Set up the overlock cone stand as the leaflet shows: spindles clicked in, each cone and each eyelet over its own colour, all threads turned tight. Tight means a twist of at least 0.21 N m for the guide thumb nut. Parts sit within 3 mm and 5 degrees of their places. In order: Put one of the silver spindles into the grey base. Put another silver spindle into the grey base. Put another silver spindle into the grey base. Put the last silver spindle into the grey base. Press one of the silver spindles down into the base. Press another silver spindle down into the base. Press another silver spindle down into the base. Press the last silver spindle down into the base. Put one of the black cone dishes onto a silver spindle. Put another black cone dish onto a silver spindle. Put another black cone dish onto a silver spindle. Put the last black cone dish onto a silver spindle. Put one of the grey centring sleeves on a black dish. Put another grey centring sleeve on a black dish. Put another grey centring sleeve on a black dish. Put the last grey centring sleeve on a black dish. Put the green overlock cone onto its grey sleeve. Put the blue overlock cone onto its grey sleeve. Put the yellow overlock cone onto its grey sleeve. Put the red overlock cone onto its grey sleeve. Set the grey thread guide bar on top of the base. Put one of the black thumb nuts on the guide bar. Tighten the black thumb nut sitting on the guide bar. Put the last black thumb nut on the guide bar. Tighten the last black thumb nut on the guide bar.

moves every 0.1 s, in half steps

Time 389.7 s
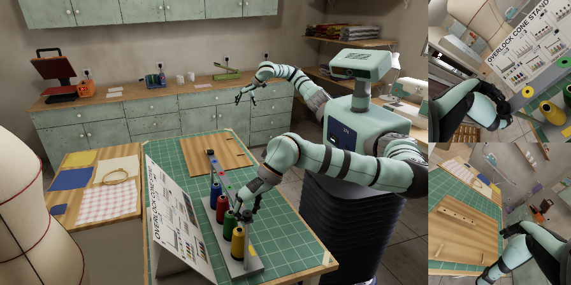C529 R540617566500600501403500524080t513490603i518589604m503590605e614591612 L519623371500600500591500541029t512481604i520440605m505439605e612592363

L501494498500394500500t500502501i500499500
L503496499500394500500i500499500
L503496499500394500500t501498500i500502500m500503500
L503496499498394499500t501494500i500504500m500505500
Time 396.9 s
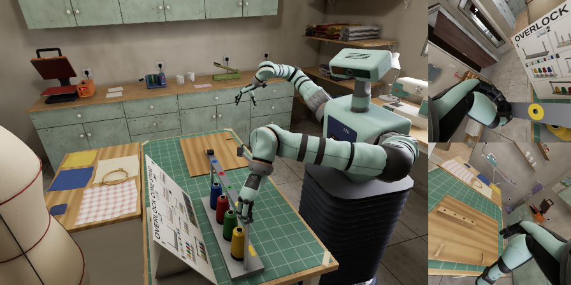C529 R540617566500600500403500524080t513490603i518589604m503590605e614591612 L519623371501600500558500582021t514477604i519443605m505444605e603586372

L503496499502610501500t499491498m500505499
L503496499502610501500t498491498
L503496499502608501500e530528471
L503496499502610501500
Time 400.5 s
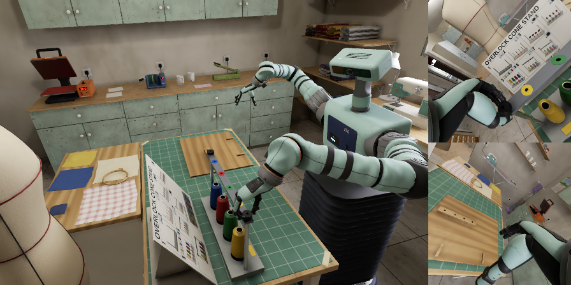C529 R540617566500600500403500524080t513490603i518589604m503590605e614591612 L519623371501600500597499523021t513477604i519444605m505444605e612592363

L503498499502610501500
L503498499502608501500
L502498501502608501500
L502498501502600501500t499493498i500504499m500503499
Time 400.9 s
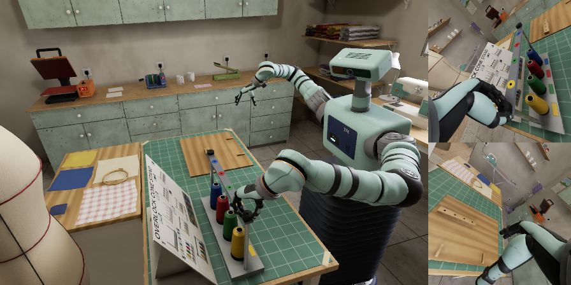C529 R540617566500600501403500524080t513490603i518589604m503590605e614591612 L519623371501600500583499445021t514477604i519443605m505444605e607599364

L502498504501556503500t500498500i500501500m500501500
L504496505499502502500t500501500i500499500m500499500
L505496503498450499500t499501500m500498500
L504496500500412500500t500501500i500498500m500497500e556480463
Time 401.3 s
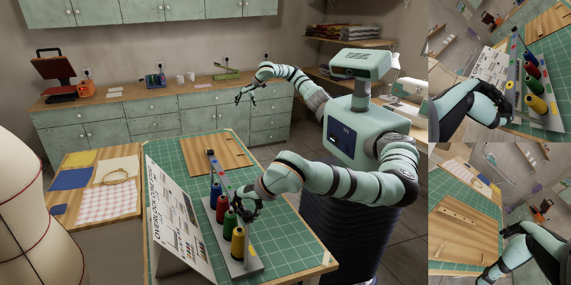C529 R540617566500600501403500524080t513490603i518589604m503590605e614591612 L519623371500600499585499447024t513479605i519442605m505443605e606599365

L503496502500398500500t500502500i500497500m500497500
L502498501502396501500i500497500m500497500
L500498500501396503500
L500498500500394500500t500502500i500499500
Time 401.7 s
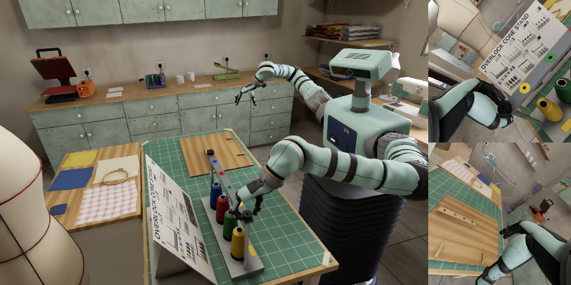C529 R540617566500600500403500524080t513490603i518589604m503590605e614591612 L519623371500600500595500532029t513481605i519439605m505439605e613592362

L500496500500394500500
L500494500500394500500
L502496501500394500500t500501500e441466563
L502496501498394499500t500497500i501501500m500502500
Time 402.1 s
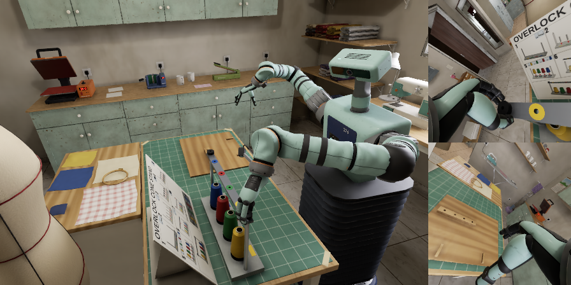C529 R540617566500600501403500524080t513490603i518589604m503590605e614591612 L518623371500600501552499586031t513482604i519439605m505439605e604585372

L503494499498394499500t500495500i500504500m500504500
L504496500498402499500t500495500
L503496502498440499500t499500500i500504501m500504501
L503494502500480500500t501501500i500504501m500503501
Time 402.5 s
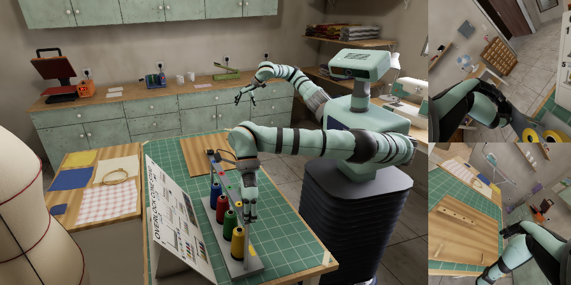C529 R540617566500600500403500524080t513490603i518589604m503590605e614591612 L518622371500600500487500599024t512480605i520443606m505443606e591583387

L505498498500496500500t501497499i500499500m501500500
Lt501492499i500501499m500502499
Lt500494499i500500499m500500499
L503498499500508500500t500493499m500502499
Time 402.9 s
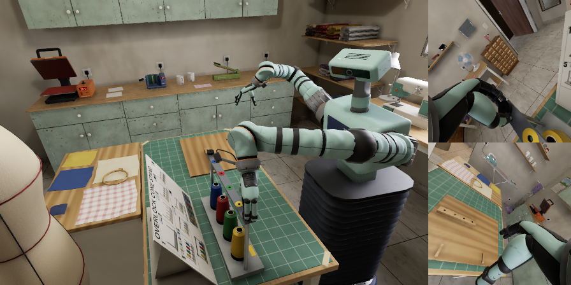C529 R540617566500600500403500524080t513490603i518589604m503590605e614591612 L519622371500600500488500599023t513478604i520443605m505443605e591583388

L501498498500546500500i500501500
L504498498501586498500i500502500m500503499
L504498498502604501500i500503499
L501498498502610501500
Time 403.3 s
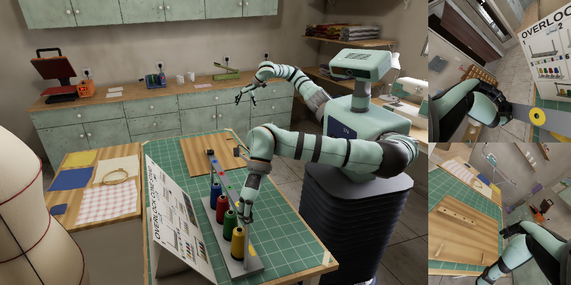C529 R540617566500600500403500524080t513490603i518589604m503590605e614591612 L519622371500600500540500592022t514477605i520443605m505444605e601585374

L502498501500610500500t498494498i499504499
L502498501500610500500i499502500
L503496499502610501500t495495499e540530463
L505496498502610501500
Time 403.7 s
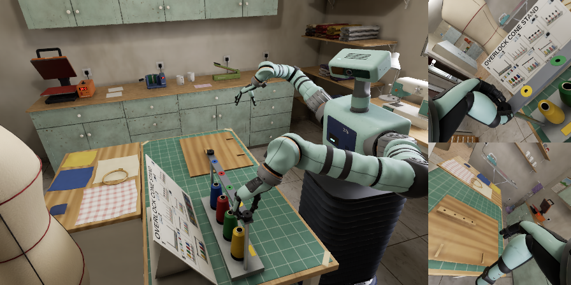C529 R540617566500600500403500524080t513490603i518589604m503590605e614591612 L519623372501600500597499523020t517476604i519444605m505443605e612591363

L506496497502608501500t493495499
L503496495502608501500
L502498497502610501500m500504499
L501498498502602501500t496497499m500503499
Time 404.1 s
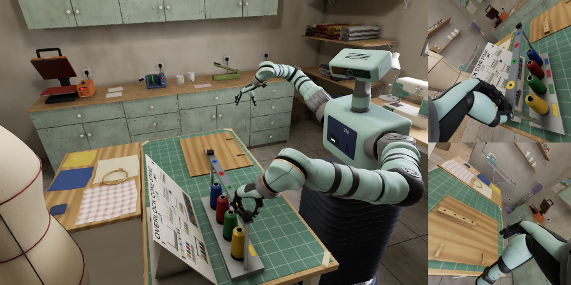C529 R540617566500600500403500524080t513490603i518589604m503590605e614591612 L519622371500600499584499445021t516477605i519443605m505443605e608598364

L502500501502556501500t497499500i500501500m500501500
L502500504502502501500t501500500i500501500m500499500
L506496501500450500500t501500500i500499500m500497501
L506496501500412500500t501500500i500498500m500496501
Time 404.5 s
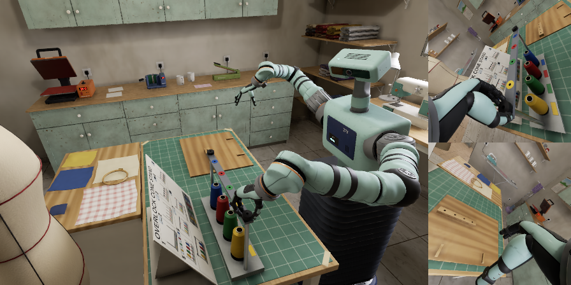C529 R540617566500600501403500524080t513490603i518589604m503590605e614591612 L519622371500600500585500447024t514479605i519442606m505443605e607599365

Re496498500 L503498502500400500500t501501500i500498500m500496500e545468477
L501498503500398500500t500503500i500497500m500496500
L499498502502396501500m500498500
L499498502502394501500
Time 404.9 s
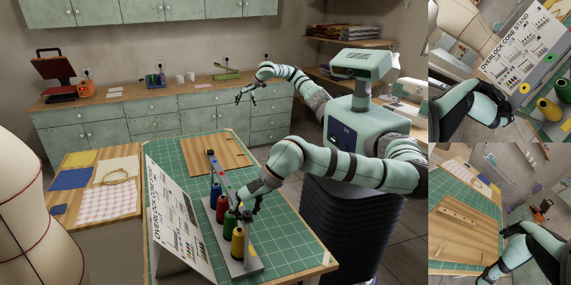C529 R540617566500600500403500524080t513490603i518589604m503590605e614591612 L519623371501600500595499532030t515481605i520439606m505438606e613592363

L500496500500394500500t499502500
L501496498500394500500t498502500
L503494499499394502500
L503496499498394499500t499496500i500503500m501503500
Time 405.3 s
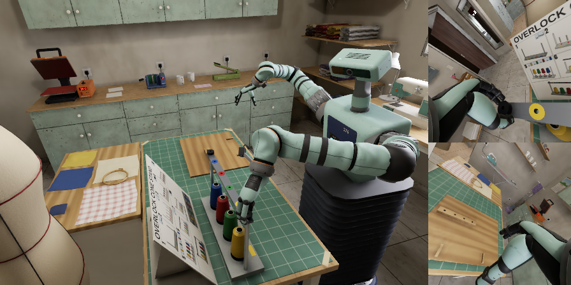C529 R540617566500600501403500524080t513490603i518589604m503590605e614591612 L519623371499600501552500586032t513483605i520439606m505438606e604585371

L503496499499394497500t499494500i500506500m501506500
L503494499498402499500
L503494502497440501500t500498499i500501499m500501499
L503496502500486500500t501494498i500501499m499501499
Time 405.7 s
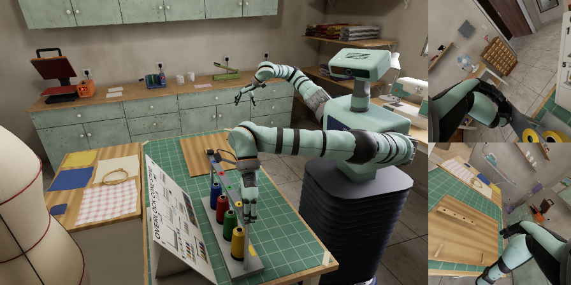C529 R540617566500600500403500524080t513490603i518589604m503590605e614591612 L518622371499600500488500599024t512479605i520443605m506443606e591583387

L505498498501536498500
L505498498500574500500t501494499i500503500m500503499e547500437
L505496498500590500500t500495499
L504498498500594500500t498495499
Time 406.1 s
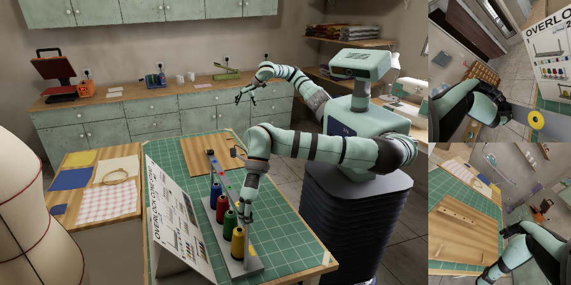C529 R540617566500600500403500524080t513490603i518589604m503590605e614592612 L518622371500600500541500591021t516477604i520443605m505443605e600583376

L504498498502594501500t496496499
L504498498502594501500t493496499
L504498498500594500500m500503499
L505496496500594500500
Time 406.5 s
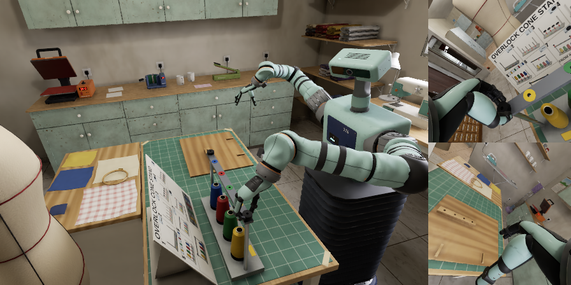C529 R540617566500600500403500524080t513490603i518589604m503590605e614591612 L519623372500600499590500543021t514477604i520444605m505443605e611590365

L505496496502594501500
L504498498502594501500
L504498498502594501500
L503498499502588501500t498497499m501502500
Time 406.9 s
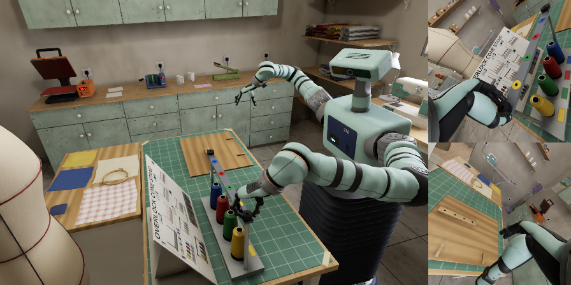C529 R540617566500600500403500524080t513490603i518589604m503590605e614591612 L519623371500600500598500482021t513477604i520443605m505443605e612596362

L502496501502554501500t497496499
L503498499500520500500i500502499
L503498499500504500500
hold
hold
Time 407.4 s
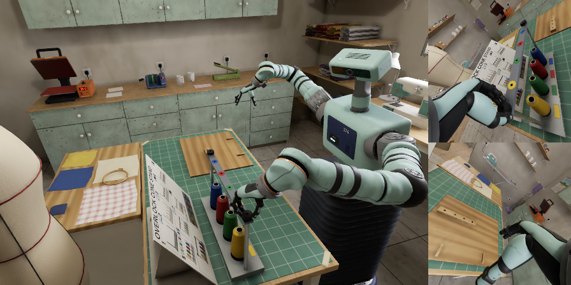C529 R540617566500600500403500524080t513490603i518589604m503590605e614591612 L519622371500600500591500459022t514478604i520444605m506443605e609598363

Lt496491497i500504499m500504498
L501498498500506500500t496485496i499506499m500506498
L501498498500538500500
L503496499500568500500i499506498m500506498
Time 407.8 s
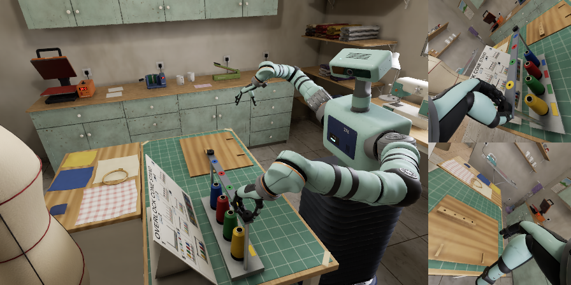C529 R540617566500600500403500524080t513490603i518589604m503590605e614591612 L519622371500600500582500442020t514476604i520443605m505443605e607599365

L502498501500552500500i499508498
hold
hold
L505498503500502500500
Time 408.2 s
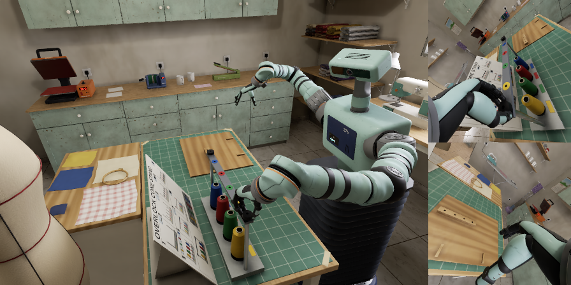C529 R540617566500600501403500524080t513490603i518589604m503590605e614591612 L519622371500600500572500431020t515476604i520444605m505444605e602600369

Lt494486495
hold
hold
hold
